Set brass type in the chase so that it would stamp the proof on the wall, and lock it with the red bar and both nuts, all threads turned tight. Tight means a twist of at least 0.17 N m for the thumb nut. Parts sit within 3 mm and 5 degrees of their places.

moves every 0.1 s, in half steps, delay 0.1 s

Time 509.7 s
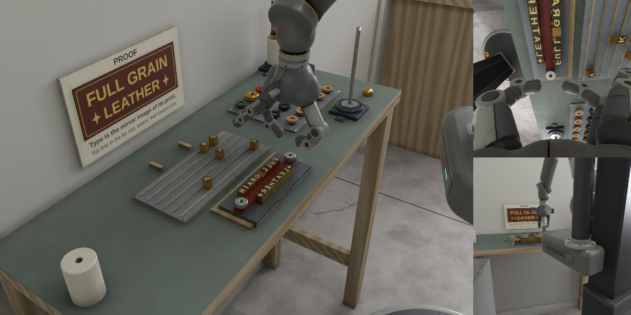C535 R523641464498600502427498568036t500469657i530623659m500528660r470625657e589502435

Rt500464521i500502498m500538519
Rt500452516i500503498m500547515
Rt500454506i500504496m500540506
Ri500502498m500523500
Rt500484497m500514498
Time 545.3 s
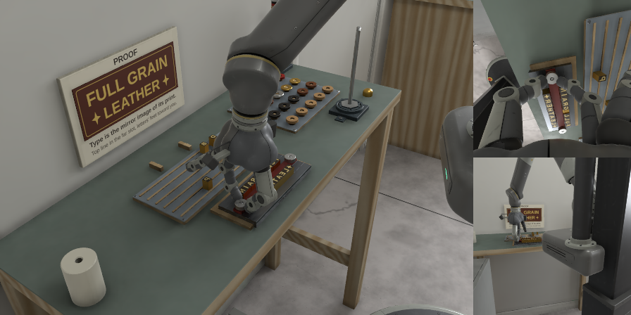C535 R497650427493600506446491584016t500479675i530626655m500518678r470626655e571510417

R496502495499520503500
hold
hold
Rt500511496m500481492
R496502495t500499500m500499500
Rt500498500m500501500
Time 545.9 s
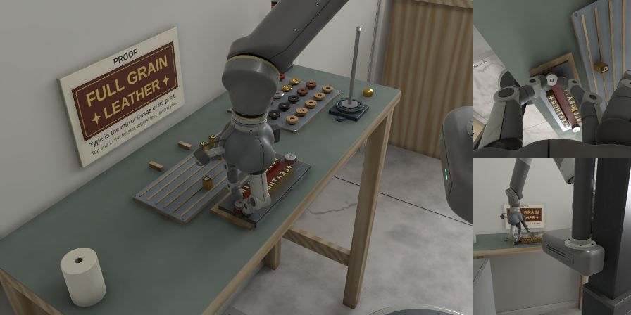C535 R498650427492600506453491588017t500479675i530626655m500519678r470626655e572510416

Rt500497500m500502500
Rt500496500m500502499
Rt500494501m500505500
Rt500492501i500499501m500505499r500499501
Rt500491502m500503500
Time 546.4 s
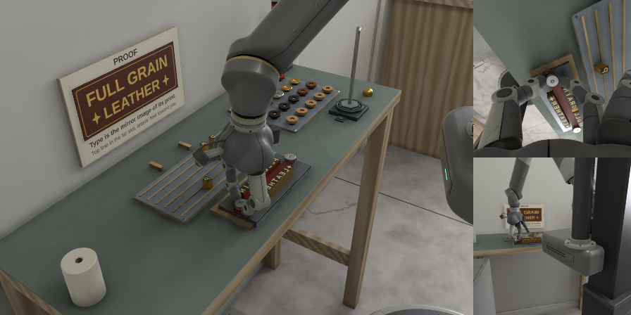C535 R497650426492600506453491588026t500476674i530626655m500525678r470626655e572511416

R500498500t500491502
R500490500t500491502i500499501
R500480500t500493502m500499500
R500472500t500501501
R503474503t500505500
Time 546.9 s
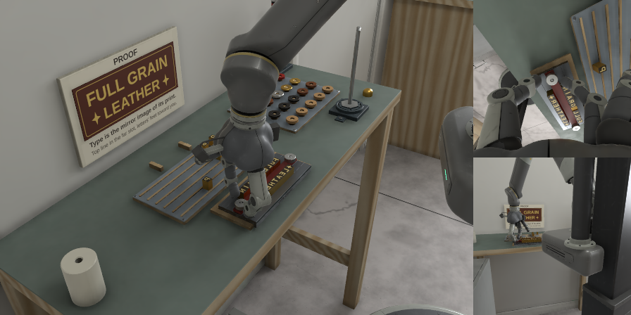C535 R497647426492600506454491588037t500466676i530625657m500526678r470625656e574509417

R506480508499496498500
R516486522499484498500
R529490542498472496500
R541492561500464494500
R549498568500458494500
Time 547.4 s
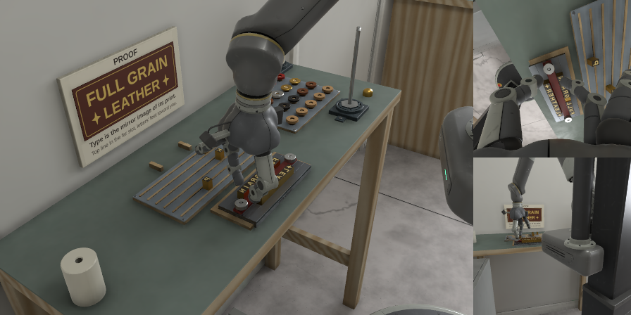C535 R502642433493600504441493580032t500471676i530625657m500526678r470625656e579506423

R551500570502454495500
R551500570503454497500
R551500570503454497500
R549500570506454498500
R548500567506458500500
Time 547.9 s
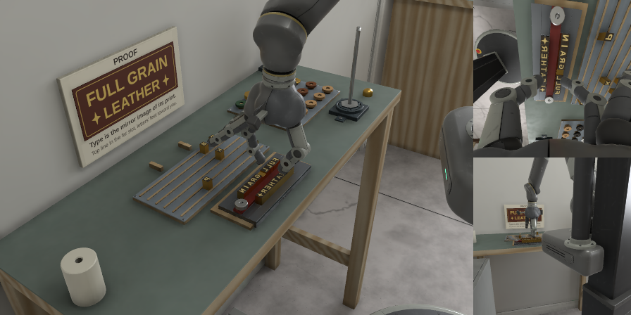C535 R516642452495600503412494547032t500471676i530625657m500526678r470625656e587502432

R544500557507462501500
R533500542505472502500
R520502526503484501500
R507506512503492501500
R502508504
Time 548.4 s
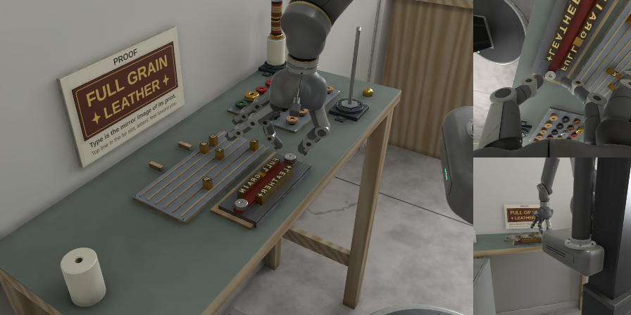C535 R524643465492600506403491522032t500471676i530625657m500526678r470625656e592501436

R500508500
R500506500
hold
hold
hold
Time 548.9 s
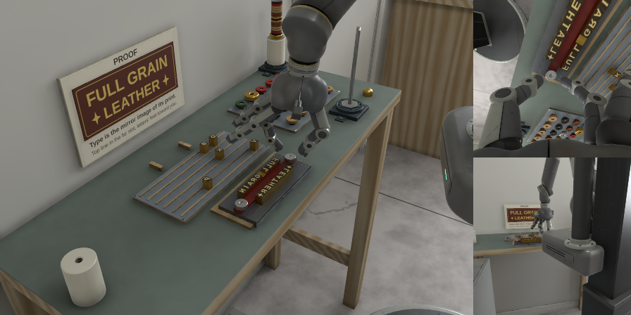C535 R524644465492599506403490521032t500471676i530625657m500526678r470625656e591501436

R500514500
R499528498
R499528498499500498500
R500518500
R503510501
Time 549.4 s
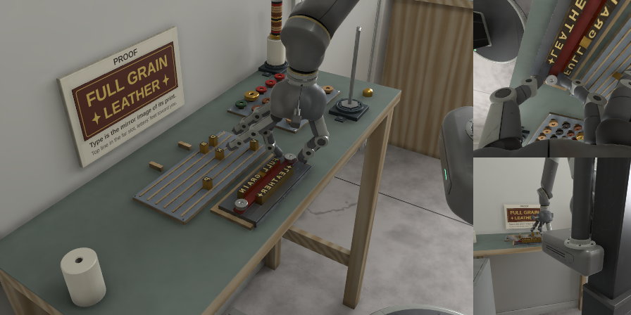C535 R524649464493600506403491521032t500471676i530625657m500526678r470625656e586503436

R503506501
R500506500
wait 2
Rt500505500m500495500
hold
Rm500495500
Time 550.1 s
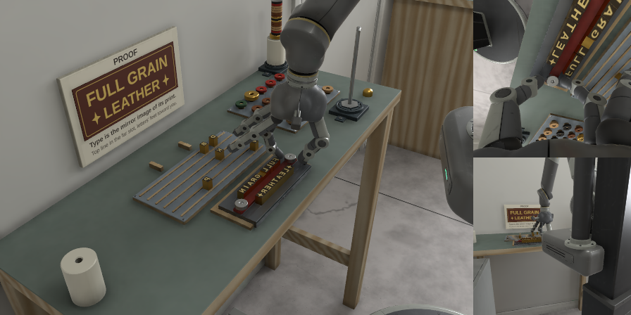C535 R525650464493600506403492521027t500474676i530625657m500524678r470625656e585503436

Rt500504500m500501500
Rt500504500m500501500
hold
Rt500504501
Rt500503499m500493498r500499501
Rt500511495i500496503m500479492r500496504
Rt500519491i500493506m500467485r500493506
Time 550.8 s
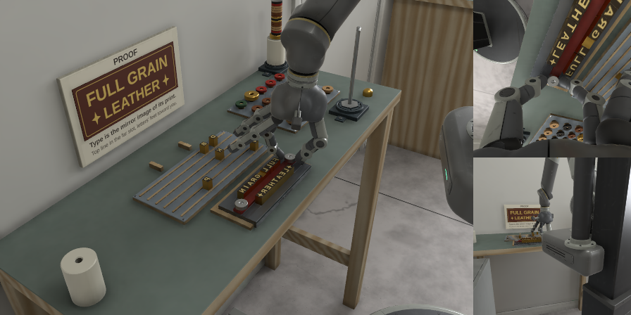C535 R525650464493600506403492521020t500479676i530625657m500523678r470624657e585503436

R498504501499504503500t500521490i500492506m500466483r500493506
R498502501499508503500t500522491i500492506m500467484r500492506
R498502501501508502500t500521491i500492506r500492506
Ri500492505r500492506
Ri500492505r500492505
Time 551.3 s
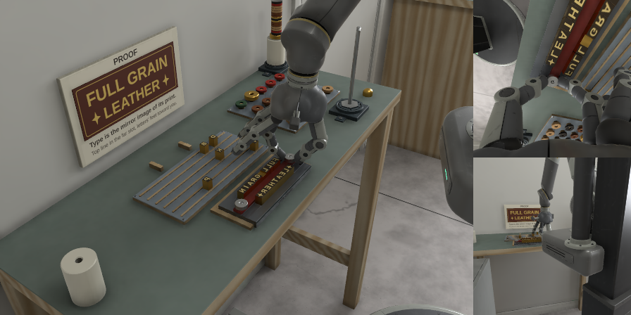C535 R525650464492600506404491526017t500480674i530613666m500520677r470613666e585503436

Ri500492505r500492505
Ri500492505r500492505
Ri500513491r500513491
Ri500513491r500513491
Ri500513491r500513491
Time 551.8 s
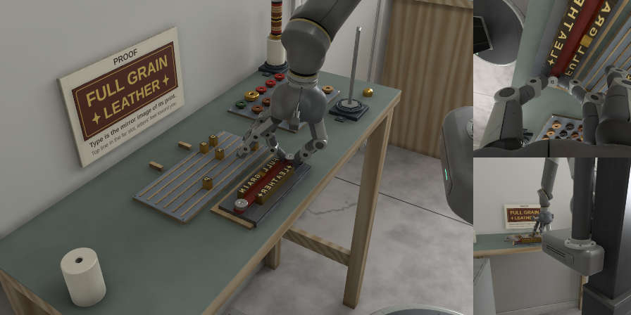C535 R525650464492600506404491526017t500480674i530610668m500520677r470611667e585503436

Ri500512490r500512490
hold
Ri500507494
hold
hold
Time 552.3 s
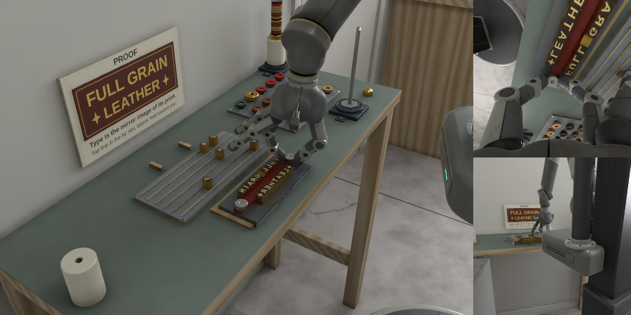C535 R525650464492600506404491526017t500480674i530626655m500520677r470626655e585503436

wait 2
R498502501497536503500
R498502501493572505500
R498502501493584505500
R498502501493586505500
R498502501494586507500
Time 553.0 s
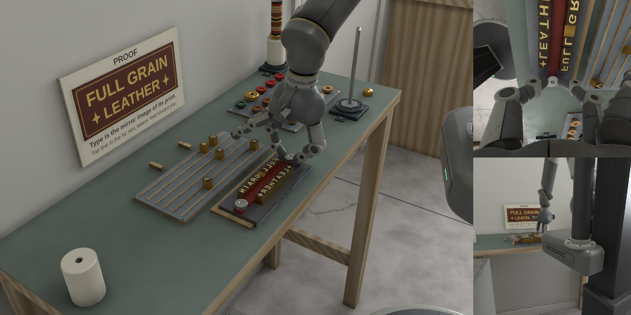C535 R524650464493600505428491569017t500480674i530626655m500520677r470626655e584503434

R498502501494580507500
R498502501497550503500
hold
hold
hold
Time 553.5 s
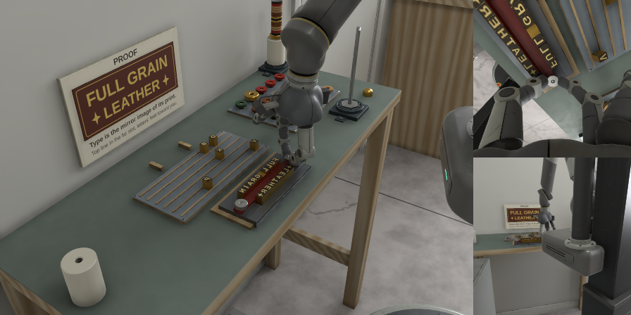C535 R525650464492600506465492594017t500480674i530626655m500520677r470626655e584503432

Rt500511496m500483493
Rt500501500m500499500
Rt500498500m500501500
Rt500497500m500502500
Rt500496500m500502500
R498502501
hold
Rt500497501
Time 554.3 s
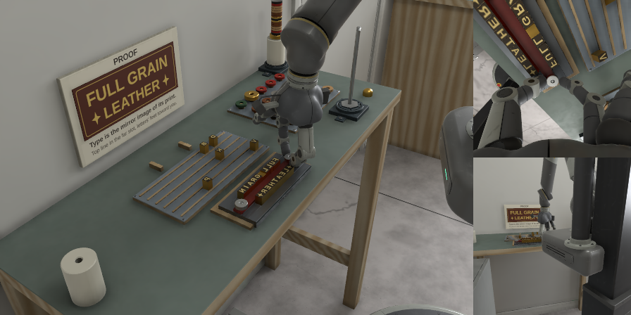C535 R524650464492600506466492594024t500477674i530626655m500524678r470626655e584503432

R500502500502482499500
R500502500504446498500t500497501
R500502500507420495500t500497501
R501502502508412494500t500497501
R500502500507410495500
